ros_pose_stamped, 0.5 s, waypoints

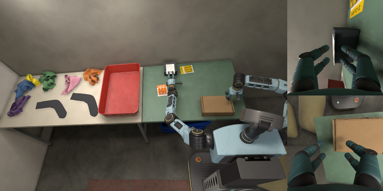R 445 -90 179, -1 -12 -99, 5 99 -12, 52, tips 18 -34 131, 19 34 131, -19 34 131, -19 -34 131. L 776 348 73, 100 1 -7, -7 0 -100, 28, tips 18 22 131, 19 -22 131, -19 -22 131, -19 22 131. Base. Camera -209 392 1390, 50 13 -85, 1 -99 -15
right_pose: {position: {x: 0.4450, y: -0.0897, z: 0.1791}, orientation: {x: -0.027, y: -0.998, z: 0.062, w: 0.003}}
right_gripper: {position: 0.0517}
right_thumb: {thumb_x: 0.0185, thumb_y: -0.0338, thumb_z: 0.1311}
right_index: {index_x: 0.0186, index_y: 0.0341, index_z: 0.1309}
right_middle: {middle_x: -0.0186, middle_y: 0.0338, middle_z: 0.1315}
right_ring: {ring_x: -0.0186, ring_y: -0.0338, ring_z: 0.1310}
left_pose: {position: {x: 0.7762, y: 0.3482, z: 0.0729}, orientation: {x: -0.520, y: 0.515, z: -0.481, w: 0.482}}
left_gripper: {position: 0.0278}
left_thumb: {thumb_x: 0.0185, thumb_y: 0.0222, thumb_z: 0.1313}
left_index: {index_x: 0.0186, index_y: -0.0218, index_z: 0.1314}
left_middle: {middle_x: -0.0186, middle_y: -0.0219, middle_z: 0.1311}
left_ring: {ring_x: -0.0186, ring_y: 0.0217, ring_z: 0.1314}
base: {forward: 0.0000, left: 0.0000, turn_left: 0.000}

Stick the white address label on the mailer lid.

right_pose: {position: {x: 0.4449, y: -0.0896, z: 0.1792}, orientation: {x: -0.027, y: -0.998, z: 0.062, w: 0.004}}
right_gripper: {position: 0.0519}
right_thumb: {thumb_x: 0.0185, thumb_y: -0.0340, thumb_z: 0.1311}
right_index: {index_x: 0.0186, index_y: 0.0342, index_z: 0.1316}
right_middle: {middle_x: -0.0186, middle_y: 0.0337, middle_z: 0.1317}
right_ring: {ring_x: -0.0186, ring_y: -0.0347, ring_z: 0.1310}
left_pose: {position: {x: 0.7810, y: 0.3492, z: 0.0745}, orientation: {x: -0.521, y: 0.518, z: -0.478, w: 0.481}}
left_gripper: {position: 0.0275}
left_index: {index_x: 0.0186, index_y: -0.0215, index_z: 0.1313}
left_middle: {middle_x: -0.0186, middle_y: -0.0224, middle_z: 0.1311}
left_ring: {ring_x: -0.0186, ring_y: 0.0218, ring_z: 0.1314}
base: {forward: 0.0000, left: -0.0001, turn_left: 0.000}
